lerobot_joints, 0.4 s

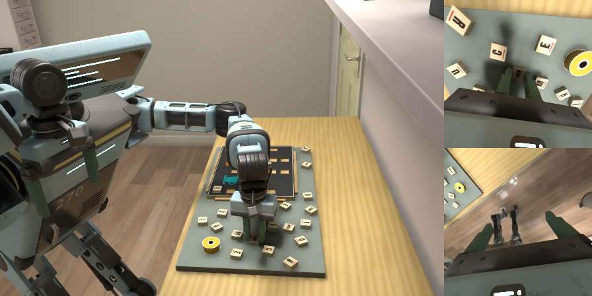R joints 163 50 -87 114 -51 109 -109, 367 -227 1136, 0 0 -100, 0 -100 0, 110. L joints 117 27 -87 86 86 -89 -20, 570 125 837, 0 -2 -100, -98 -18 0, 26. Torso joints 340. Base. Camera 929 -628 1505, -45 78 -44, 88 47 -7
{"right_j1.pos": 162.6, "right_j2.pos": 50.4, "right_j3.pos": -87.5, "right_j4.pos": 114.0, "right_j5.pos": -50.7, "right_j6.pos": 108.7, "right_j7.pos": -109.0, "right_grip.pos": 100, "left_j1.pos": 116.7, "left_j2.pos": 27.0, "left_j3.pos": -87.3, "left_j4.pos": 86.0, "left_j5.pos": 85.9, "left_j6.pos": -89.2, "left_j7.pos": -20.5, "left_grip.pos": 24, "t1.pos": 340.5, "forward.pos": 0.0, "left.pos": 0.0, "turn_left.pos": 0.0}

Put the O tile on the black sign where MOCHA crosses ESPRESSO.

{"right_j1.pos": 162.6, "right_j2.pos": 50.4, "right_j3.pos": -87.5, "right_j4.pos": 114.0, "right_j5.pos": -50.7, "right_j6.pos": 108.7, "right_j7.pos": -109.0, "right_grip.pos": 100, "left_j1.pos": 117.5, "left_j2.pos": 27.1, "left_j3.pos": -86.7, "left_j4.pos": 86.3, "left_j5.pos": 86.5, "left_j6.pos": -90.2, "left_j7.pos": -20.1, "left_grip.pos": 0, "t1.pos": 340.5, "forward.pos": 0.0, "left.pos": -0.2, "turn_left.pos": 0.0}
